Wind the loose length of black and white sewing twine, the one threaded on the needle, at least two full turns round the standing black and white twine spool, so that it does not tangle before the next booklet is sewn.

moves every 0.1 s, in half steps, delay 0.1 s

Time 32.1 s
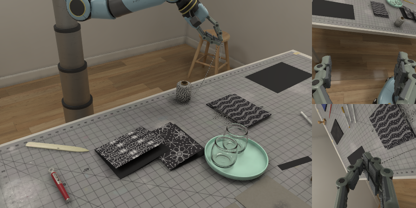C533 R554596496571571499429571500000e438573512 L553594647527553420413478456104e457568692

R476528606501484497500
R457530601501482497500
R436532590501482497500
R419532576502482499500
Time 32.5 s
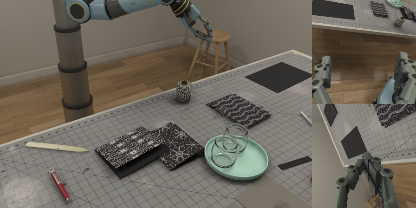C533 R548602519571570508431572491000e433579527 L553593647527553420413478456104e458567692

R406532556502484499500
R396534536500488500500
R391536512
R390536494501500502500
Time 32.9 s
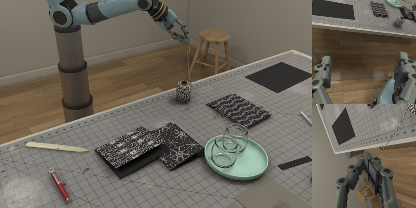C533 R527609530570569515432572485000e414587537 L553593647527553420413478457104e458567692

R394538476501504502500
R396542463501506502500
R402544450501506502500
R409546442499506503500
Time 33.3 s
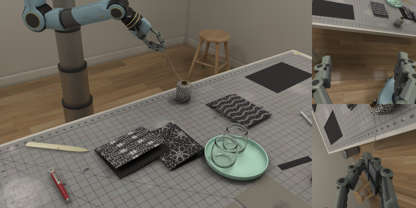C533 R504618524570570513431571487000e390590533 L553593647527553419413478457104e458567692

R417548432499504503500
R424550428501504502500
R432556426501504502500
R438560425499504503500
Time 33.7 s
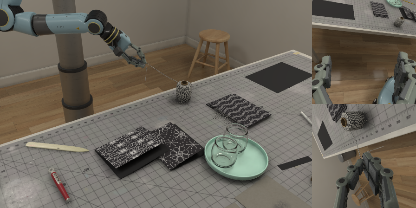C533 R487628509570571510430571490000e370585515 L553593647527553420413478457104e458567692

R455560417499504503500
R473552409499504503500
R498530400
R523510395498502501500
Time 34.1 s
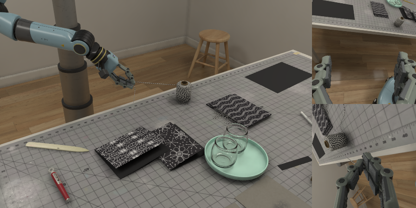C533 R478640490569572509428569491000e363577499 L553593647527553420413478456104e457567692

R540500401
R544500415498502501500
R535498441
R524498465
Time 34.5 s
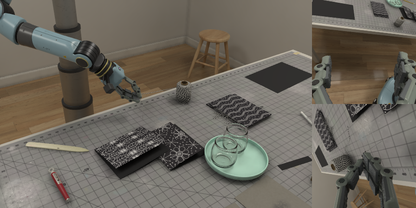C533 R486640470569572508428569492000e373574487 L553593647527553420413478456104e457567692

R512500484500502500500
R502500496
hold
hold
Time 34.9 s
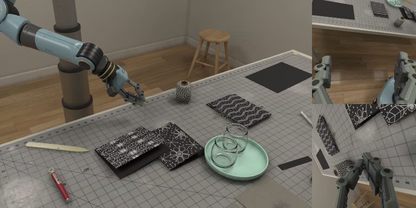C533 R489640467569572507428569493000e377574486 L553593647527553420413478456104e457567692

hold
hold
hold
R521500488500502500500
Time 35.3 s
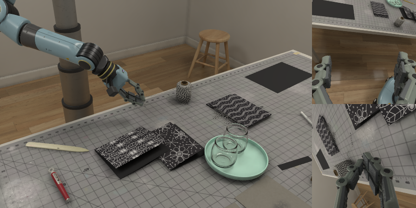C533 R489640467569572507428569493000e377574486 L553593647527553420413478456104e457567692

R545502474500506500500
R574502464500508500500
R595500464498510501500
R605494479498512501500
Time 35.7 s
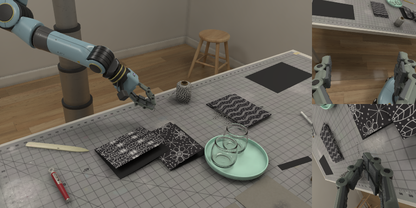C533 R500641461569572504428569496000e388576488 L553593647527553420413478456104e457567692

R608492496500512500500
R607488514500510500500
R604484528498510501500
R601486539498510501500
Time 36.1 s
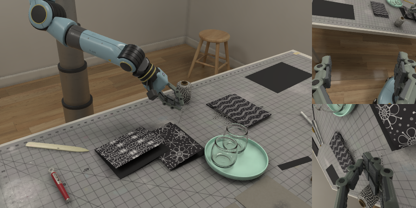C533 R524640461569572500428569501000e412577494 L553593647527553420413478456104e457568692

R600490549499510503500
R592494560499510503500
R583498572499508503500
R567506584499508503500
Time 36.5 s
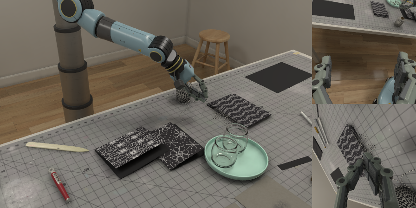C533 R545638473568573495427568506000e434572503 L553594647527553420413478456104e457567692

R552508595499506503500
R527512604499504503500
R508514606499504503500
R482520605
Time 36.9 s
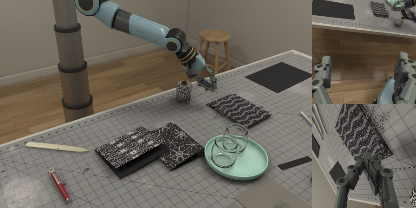C533 R554641494566575492426566508000e445569516 L553594647527553420413478456104e457567692

R463518597500500500500
R443522581500498500500
R431522565501496497500
R423524547501496497500
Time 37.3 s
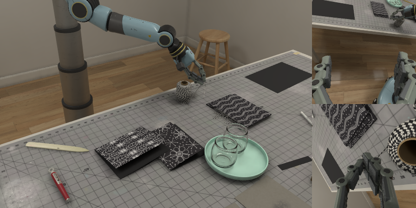C533 R545645514566575492425566508000e435578529 L553593647527553420413478456104e458567692

R419522528501496497500
R417518508501496497500
R417514492
R424512472
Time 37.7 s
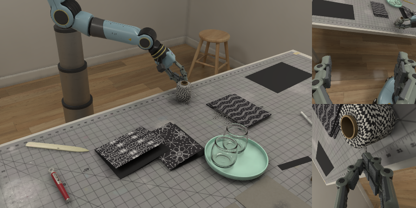C533 R528649518567574494426567506000e416587535 L553593647527553419413478457104e458567692

R437512458
R454510452
R472506456499500498500
R486504467
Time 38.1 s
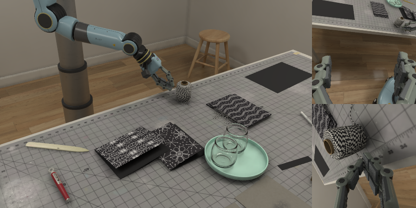C533 R516651510567574494426568506000e402589530 L553593647527553420413478456104e458567692

R493502479
hold
R498500497
hold
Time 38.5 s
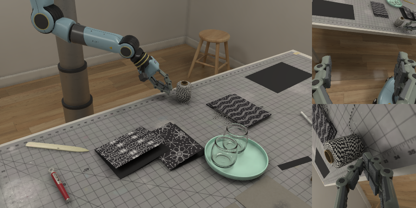C533 R514652506568573494427568506000e401589526 L553593647527553420413478456104e458567692

hold
hold
hold
hold
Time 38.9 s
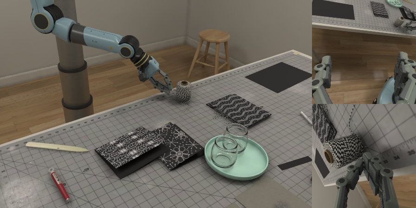C533 R514652506568573494427568506000e400589526 L553593647527553420413478456104e457567692

hold
hold
R500500500500500500520
hold
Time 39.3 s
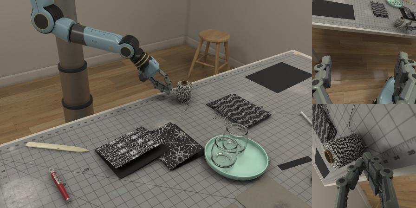C533 R514652506568573494427568506000e400589526 L553593647527553420413478456104e457567692

hold
hold
hold
hold
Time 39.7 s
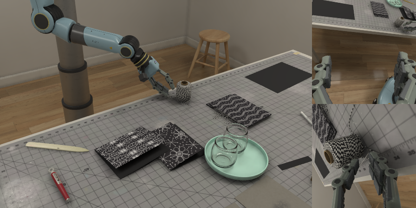C533 R514652506568573494427568506020e401589526 L553593647527553420413478456104e457567692

R498496501
R494490501
R488480503
R480468502
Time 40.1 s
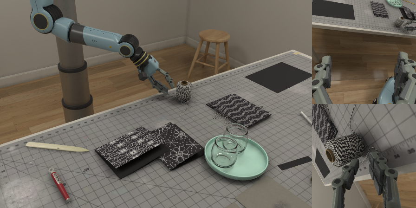C533 R513650506568573494427568506020e400589526 L553593647527553420413478456104e457567692

R476458502501500497500
R472452504
R471448503502500499540
R470446504500500500540
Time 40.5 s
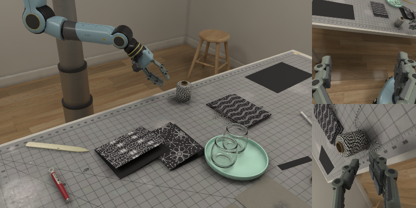C533 R508641507568573494428569506020e393590527 L553593647527553420413478456104e458567692

R466444506499500498540
R462440506501500497540
R457438506502500499540
R451436507502500499540
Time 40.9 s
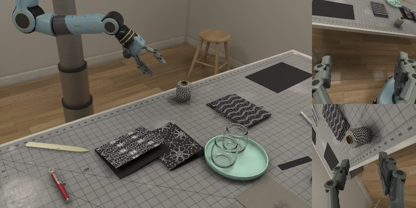C533 R500628508569572494428569507062e384590526 L553593647527553420413478456104e458567692

R447436508500500500536
R451448507
R464462505
R480480502
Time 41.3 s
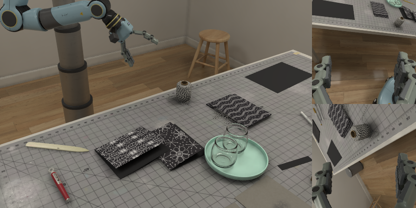C533 R490616510569572493428569507104e374588523 L553593647527553420413478456104e458567692

R494494501
hold
hold
R500498500
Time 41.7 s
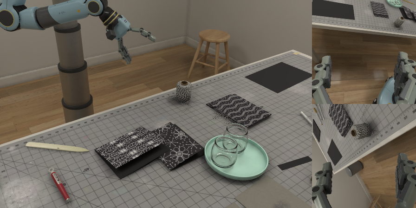C533 R488614510569572494428569507104e371587522 L553593647527553420413478456104e458567692

hold
hold
hold
hold
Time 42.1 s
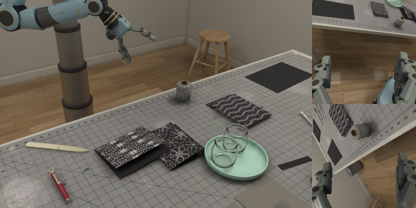C533 R488614510569572494428569507104e371587522 L553593647527553420413478456104e457567692

hold
hold
hold
hold
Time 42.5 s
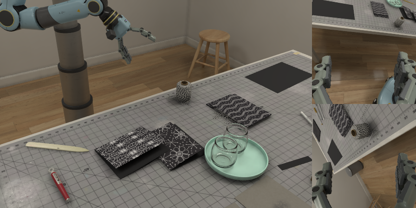C533 R488614510569572494428569507104e371587522 L553593647527553420413478456104e457567692

done
